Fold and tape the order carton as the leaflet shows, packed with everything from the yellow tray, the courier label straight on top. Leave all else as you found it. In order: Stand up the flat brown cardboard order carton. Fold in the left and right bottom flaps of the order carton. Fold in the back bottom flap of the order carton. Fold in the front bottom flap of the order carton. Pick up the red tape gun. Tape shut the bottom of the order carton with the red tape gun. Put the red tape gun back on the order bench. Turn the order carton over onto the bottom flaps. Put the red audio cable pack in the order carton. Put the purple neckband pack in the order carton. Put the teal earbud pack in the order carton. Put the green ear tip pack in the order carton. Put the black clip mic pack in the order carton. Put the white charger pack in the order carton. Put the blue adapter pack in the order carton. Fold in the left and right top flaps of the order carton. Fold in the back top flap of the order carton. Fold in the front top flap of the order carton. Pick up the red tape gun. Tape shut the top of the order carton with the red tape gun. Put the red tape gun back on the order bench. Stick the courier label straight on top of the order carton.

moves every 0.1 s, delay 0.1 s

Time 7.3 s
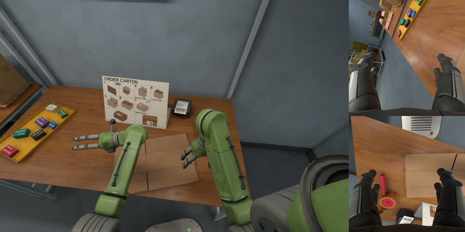C550 R525650318500600500402500482126t518426647i518574647m482574647r482426647e545615249 L405645334409540512542583538126t518574647i518426647m482426647r482574647e449616251

L494460515504518540500
L511463519502522540500
L528470524500527540500
L546481527495532539500
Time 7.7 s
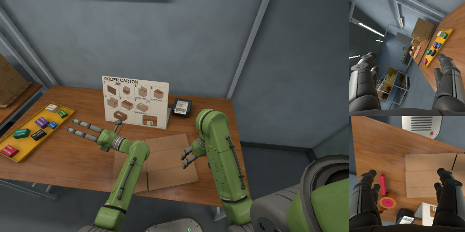C550 R525650318500600500402500482126t518426647i518574647m482574647r482426647e545615249 L405627343409485539500593537126t518574647i518426647m482426647r482574647e448620245

L563496529489535538500
L573512527482535537500
L574525524477531537500
L566531520474525536500
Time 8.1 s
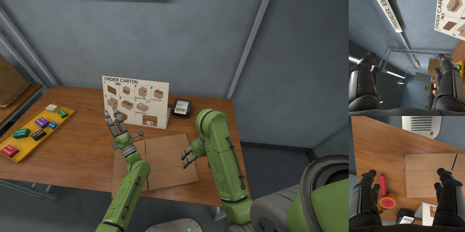C550 R525650318500600500402500482126t518426647i518574647m482574647r482426647e545615249 L433627356456459580465590527126t518574647i518426647m482426647r482574647e447624237

L556532518473520535500
L545530517474516533500
L536527517476513529500
L531522518478512525500
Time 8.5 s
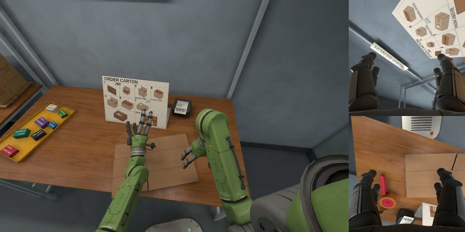C550 R525650318500600500402500482126t518426647i518574647m482574647r482426647e545615249 L456641365495482598429570509126t518574647i518426647m482426647r482574647e446622234

L528515518480513520500
L527510516481514518500e502497510
L527508512482514517500e502500510
L527505507484515515500e502500511
